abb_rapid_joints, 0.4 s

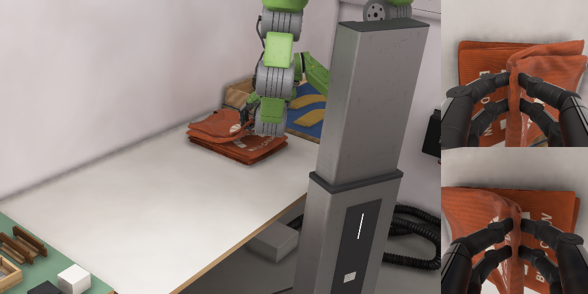R joints -9 -19 35 90 156 99 -47, 506 -100 947, 38 18 -91, -81 -40 -42, 2, tips 20 -6 146, 18 12 146, -18 9 146, -18 -10 146. L joints -36 -26 39 93 121 114 21, 423 65 946, 38 17 -91, 81 41 42, 2, tips 17 8 146, 18 -10 144, -18 -9 145, -18 9 146. Torso joints 846. Base. Camera -1181 1076 1776, 78 -44 -44, -46 -88 6
T_ROB_R: MoveAbsJ [-9.2,-18.5,35.2,90.1,156.0,99.3,-46.9], vmax, fine, tool0;
T_ROB_R: g_MoveTo 1.9;
T_ROB_R: Set_thumb [20.1,-6.0,145.6];
T_ROB_R: Set_index [18.4,11.9,145.8];
T_ROB_R: Set_middle [-18.4,9.4,145.6];
T_ROB_R: Set_ring [-18.4,-9.8,145.8];
T_ROB_L: MoveAbsJ [-35.5,-26.0,39.0,93.1,121.3,113.6,20.9], vmax, fine, tool0;
T_ROB_L: g_MoveTo 1.8;
T_ROB_L: Set_thumb [17.4,8.2,145.6];
T_ROB_L: Set_index [18.4,-9.6,144.4];
T_ROB_L: Set_middle [-18.4,-9.2,145.3];
T_ROB_L: Set_ring [-18.4,9.1,145.7];
Set_torso [845.5];
Set_base [0.0,0.0,0.0];

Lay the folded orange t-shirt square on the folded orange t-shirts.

T_ROB_R: MoveAbsJ [-8.3,-20.1,32.4,90.3,158.8,93.7,-46.0], vmax, fine, tool0;
T_ROB_R: g_MoveTo 0.0;
T_ROB_R: Set_thumb [18.7,24.1,125.2];
T_ROB_R: Set_index [18.4,-31.6,114.7];
T_ROB_R: Set_middle [-18.4,-32.7,114.8];
T_ROB_R: Set_ring [-18.4,32.9,114.6];
T_ROB_L: MoveAbsJ [-37.9,-25.7,35.5,92.3,122.9,109.5,26.6], vmax, fine, tool0;
T_ROB_L: g_MoveTo 0.0;
T_ROB_L: Set_thumb [18.1,-21.5,126.0];
T_ROB_L: Set_index [18.4,30.3,116.2];
T_ROB_L: Set_middle [-18.4,31.8,114.9];
T_ROB_L: Set_ring [-18.4,-33.3,113.8];
